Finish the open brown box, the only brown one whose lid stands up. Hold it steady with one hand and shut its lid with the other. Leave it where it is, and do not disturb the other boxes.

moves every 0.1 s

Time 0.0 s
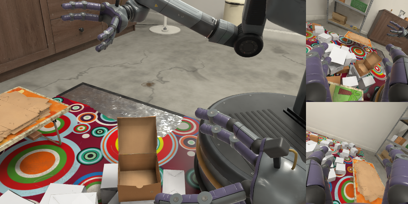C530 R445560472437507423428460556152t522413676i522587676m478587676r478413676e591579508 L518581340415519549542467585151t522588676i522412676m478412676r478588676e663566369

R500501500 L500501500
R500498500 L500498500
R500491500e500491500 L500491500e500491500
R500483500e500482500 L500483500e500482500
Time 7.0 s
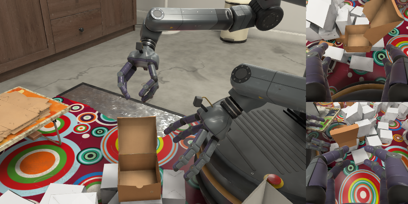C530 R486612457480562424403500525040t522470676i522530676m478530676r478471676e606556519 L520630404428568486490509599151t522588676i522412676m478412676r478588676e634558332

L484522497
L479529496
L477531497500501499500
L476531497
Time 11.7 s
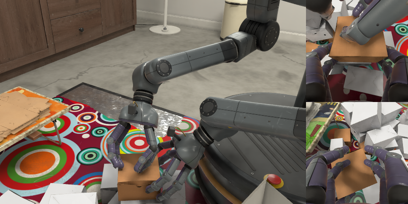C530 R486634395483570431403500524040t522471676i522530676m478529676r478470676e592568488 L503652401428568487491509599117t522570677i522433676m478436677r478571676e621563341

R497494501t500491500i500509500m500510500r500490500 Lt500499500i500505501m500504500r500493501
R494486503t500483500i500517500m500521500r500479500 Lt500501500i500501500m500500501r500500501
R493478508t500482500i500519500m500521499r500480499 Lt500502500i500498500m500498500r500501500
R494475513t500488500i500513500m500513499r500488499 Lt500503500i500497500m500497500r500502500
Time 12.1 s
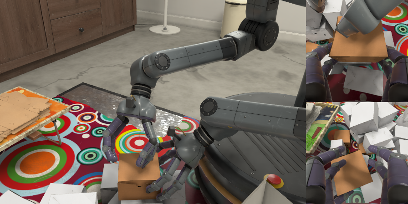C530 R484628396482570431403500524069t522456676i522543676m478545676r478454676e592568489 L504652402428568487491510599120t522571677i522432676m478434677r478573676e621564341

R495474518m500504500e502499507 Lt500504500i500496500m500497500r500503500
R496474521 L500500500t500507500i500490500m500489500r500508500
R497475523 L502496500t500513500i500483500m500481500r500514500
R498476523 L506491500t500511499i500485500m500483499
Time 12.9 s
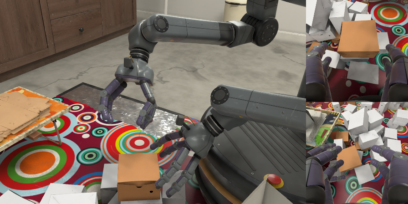C530 R482608414482570431403499524080t522451676i522549676m478550676r478450676e595566499 L510641402428568487491509599151t522588676i522412676m478413676r478588676e627561336

R500496506 L525470503
L525470503
R500501500 L522474502
L517479502e509493491
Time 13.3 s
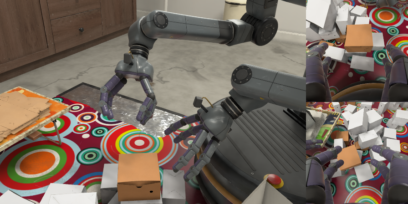C530 R482607415483570431403500524080t522451676i522549676m478550676r478450676e595566499 L521628403428568487491509599151t522588676i522412676m478413676r478588676e635557331

L509489501
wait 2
L500501500
hold
R500502500
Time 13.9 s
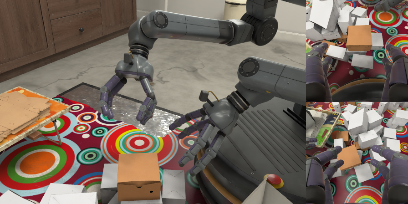C530 R482607416483570431403500524080t522451676i522549676m478550676r478450676e595566499 L524625404428568487491510599151t522588676i522412676m478413676r478588676e636556330

hold
hold
hold
hold
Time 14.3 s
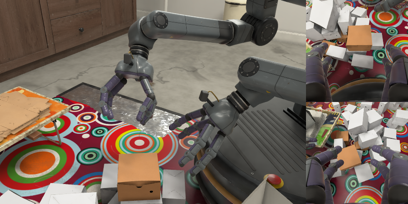C530 R482607416483570431403500524080t522451676i522549676m478550676r478450676e595566499 L524625404428568487491510599151t522588676i522412676m478413676r478588676e636556330

hold
hold
hold
hold
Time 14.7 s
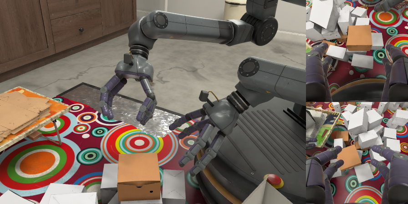C530 R482607416483570431403500524080t522451676i522549676m478550676r478450676e595566499 L524625404428568487491510599151t522588676i522412676m478413676r478588676e636556330

done
